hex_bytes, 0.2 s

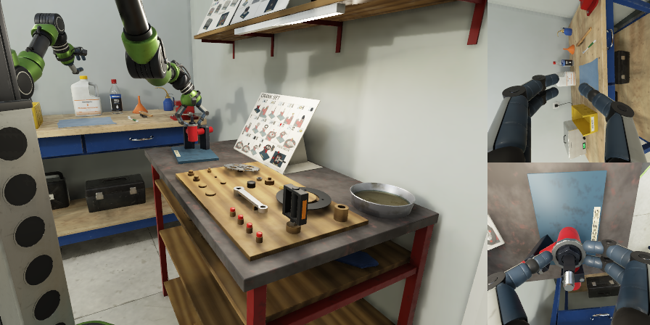R -224 239 1303, 0 100 0, -92 0 -39, 41, tips 0 -31 130, 12 27 131, -12 28 131. L -725 -19 1402, -4 30 95, 1 95 -30, 30, tips 0 24 145, 12 -23 146, -12 -23 146. Base. Camera 1223, 0 30 95, 100 -1 0

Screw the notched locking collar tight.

7FA7FC8117FB809837CC88008337E08007DA7E98007DF7EB801801806800800800C2B800800800800800800800800800800800800
